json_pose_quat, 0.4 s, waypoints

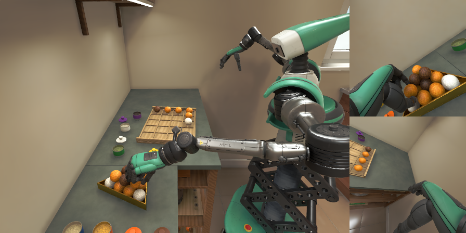R 421 -209 250, 0 0 -100, 100 0 0, 96, tips 15 -12 123, 21 106 124, 4 106 125, -13 107 122, -28 104 102. L 420 660 72, 28 22 -93, -74 -58 -35, 19, tips 15 -22 124, 15 -68 126, 7 -44 68, -10 -41 61, -21 -40 55. Camera 70 963 544, 48 -74 -47, -84 -54 -1
{"right": {"position": [0.421, -0.209, 0.250], "rotation": [0.000, -0.707, -0.707, 0.000], "gripper": 0.096, "thumb": [0.015, -0.012, 0.123], "index": [0.021, 0.106, 0.124], "middle": [0.004, 0.106, 0.125], "ring": [-0.013, 0.107, 0.122], "little": [-0.028, 0.104, 0.102]}, "left": {"position": [0.420, 0.660, 0.072], "rotation": [0.162, -0.885, 0.430, -0.079], "gripper": 0.019, "thumb": [0.015, -0.022, 0.124], "index": [0.015, -0.068, 0.126], "middle": [0.007, -0.044, 0.068], "ring": [-0.010, -0.041, 0.061], "little": [-0.021, -0.040, 0.055]}}

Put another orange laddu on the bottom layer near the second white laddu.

{"left": {"position": [0.420, 0.660, 0.071], "gripper": 0.016, "thumb": [0.015, -0.023, 0.124], "index": [0.015, -0.067, 0.126]}}
